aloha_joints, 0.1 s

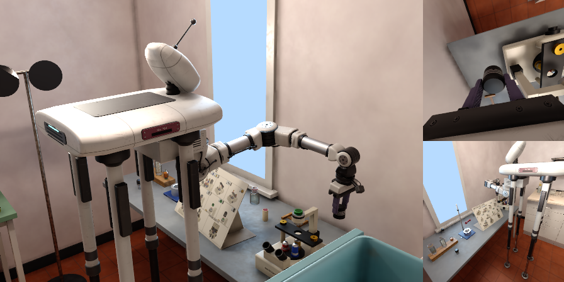R joints 4 101 95 83 80 92 6, 652 -395 220, 2 10 -99, -100 4 -2, 45. Torso joints 673. Base. Camera -634 -1249 1026, 58 75 -33, 78 -62 -3
[0.074, 1.765, 1.665, 1.450, 1.395, 1.604, 0.098, 0.41, 0.673, 0.000, 0.000, 0.000]

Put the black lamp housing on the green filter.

[0.015, 1.842, 1.593, 1.597, 1.292, 1.646, -0.182, 0.35, 0.673, 0.000, 0.000, 0.000]
